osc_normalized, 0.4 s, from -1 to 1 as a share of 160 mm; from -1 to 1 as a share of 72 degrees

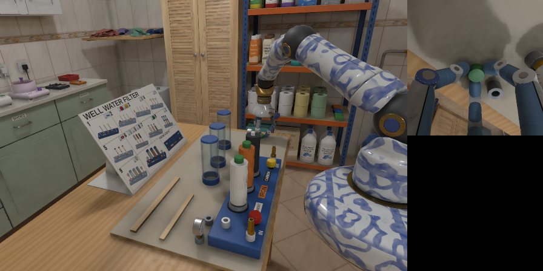R 421 -456 827, 0 0 -100, 96 27 0, 22, tips 0 -17 147, 18 11 147, -17 10 146. Base. Camera 259 619 1308, 35 -84 -41, -93 -37 -4

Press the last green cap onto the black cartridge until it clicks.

[0.000, 0.000, 0.000, 0.000, 0.000, 0.000, 0.94, 0.000, 0.062, -0.034, -0.073, -0.044, -0.046, 0.073, -0.042, -0.040, 0.000, 0.000, 0.000]
